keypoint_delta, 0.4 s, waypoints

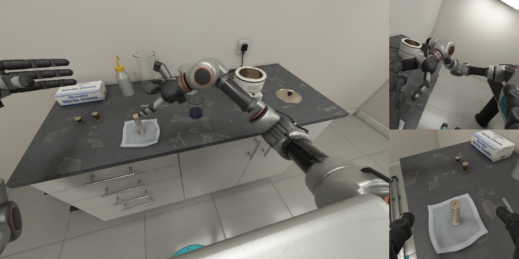R -167 331 439, -85 52 12, 13 -3 99, 108, tips 0 -63 146, 23 97 134, 0 63 147, -23 96 135. L -299 151 284, 96 7 28, 28 -35 -89, 126, tips 0 76 145, 23 -74 147, 0 -74 147, -23 -74 147. Camera 1415, 0 74 67, 100 0 0

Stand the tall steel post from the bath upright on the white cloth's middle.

R500500500498501483502500518t500487499i500505495m500511499r500505496 L500500500
